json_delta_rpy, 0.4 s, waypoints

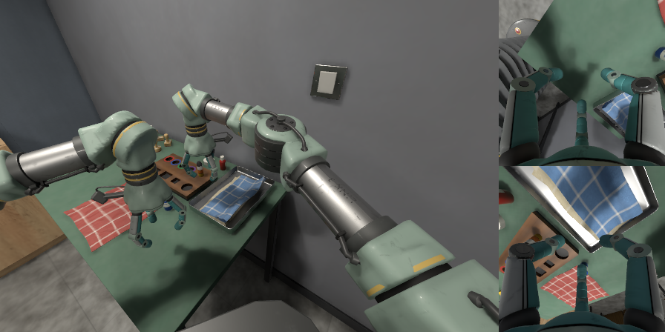R 660 -61 140, 5 -3 -100, -82 58 -6, 60, tips 0 -38 146, 33 19 146, -33 19 147. L 468 79 139, -5 4 -100, 90 43 -3, 66, tips 0 41 146, 35 -20 147, -36 -21 147. Base. Head -19 35. Camera 112 -32 534, 78 -26 -57, -32 -95 0

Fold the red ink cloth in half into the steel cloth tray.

{"right": {"position": {"x": -0.9, "y": 2.0, "z": 0.6}, "rotation": {"roll": -0.1, "pitch": -0.1, "yaw": 0.0}, "grip": 0.42, "thumb": {"thumb_x": 0.0, "thumb_y": -0.1, "thumb_z": 0.0}, "index": {"index_x": -0.4, "index_y": -0.1, "index_z": -0.1}, "middle": {"middle_x": -0.3, "middle_y": 0.4, "middle_z": 0.1}}, "left": {"position": {"x": -1.0, "y": 1.7, "z": 0.4}, "rotation": {"roll": -0.1, "pitch": -0.1, "yaw": 0.0}, "thumb": {"thumb_x": 0.0, "thumb_y": 0.7, "thumb_z": 0.4}, "index": {"index_x": 0.6, "index_y": -0.1, "index_z": 0.1}, "middle": {"middle_x": 0.4, "middle_y": 0.4, "middle_z": 0.4}}, "base": {"forward": -29.9, "left": 105.3, "turn_left": -4.0}}
